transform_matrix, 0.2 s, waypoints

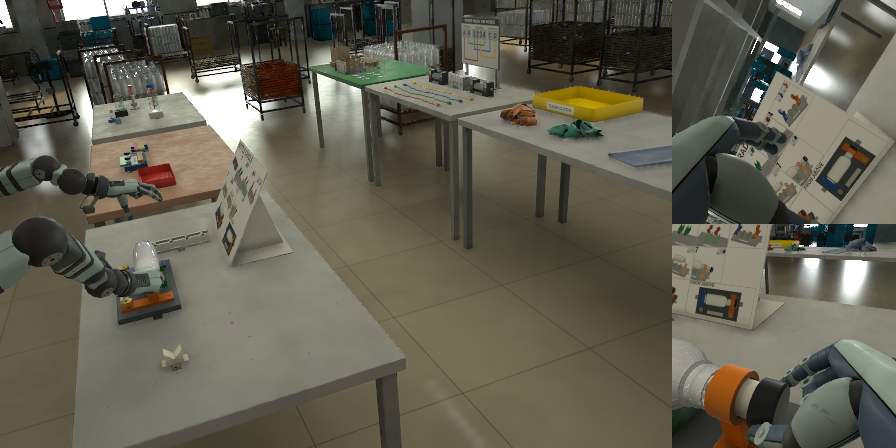R 497 213 89, 0 75 -66, 100 2 1, 22, tips 12 16 104, 12 63 105, 6 38 52, -8 36 46. L 523 420 231, 42 20 -89, -91 4 -42, 81, tips 13 10 103, 20 -89 104, 5 -89 105, -9 -34 55. Base. Camera 569 -1231 794, 27 88 -40, 94 -34 -10
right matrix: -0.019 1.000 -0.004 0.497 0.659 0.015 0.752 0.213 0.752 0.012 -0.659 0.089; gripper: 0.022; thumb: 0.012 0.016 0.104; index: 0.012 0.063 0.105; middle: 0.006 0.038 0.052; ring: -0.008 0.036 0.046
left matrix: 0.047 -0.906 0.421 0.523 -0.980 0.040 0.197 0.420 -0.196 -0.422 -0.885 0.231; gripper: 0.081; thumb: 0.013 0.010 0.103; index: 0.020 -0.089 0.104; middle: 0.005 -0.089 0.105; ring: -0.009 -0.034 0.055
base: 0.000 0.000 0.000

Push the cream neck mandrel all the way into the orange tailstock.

right matrix: -0.021 1.000 -0.005 0.496 0.657 0.018 0.753 0.222 0.753 0.013 -0.658 0.089; gripper: 0.007; thumb: 0.017 0.057 0.086; index: 0.019 0.023 0.086
left matrix: 0.047 -0.906 0.421 0.523 -0.980 0.041 0.197 0.419 -0.196 -0.421 -0.885 0.231; index: 0.020 -0.088 0.104
